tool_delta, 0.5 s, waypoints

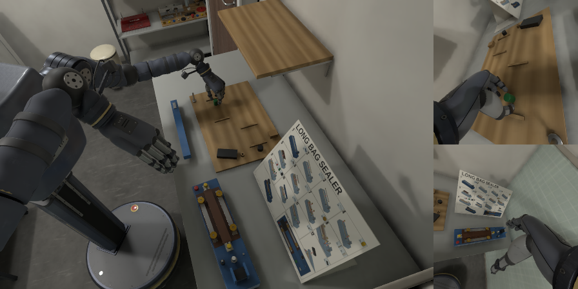R -192 493 348, 0 100 0, 95 0 -30, 96, tips 15 -12 123, 21 106 124, 4 106 125, -13 107 122, -28 104 102. L -77 894 933, 0 100 0, -77 0 64, 20, tips 15 -22 124, 15 -71 125, 6 -44 74, -10 -40 66, -22 -39 60. Camera 931, -6 80 60, 100 8 0

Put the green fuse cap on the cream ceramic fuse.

R500500500 L500500500500500500492t500496500i500507500m499500500r500500500l500500500
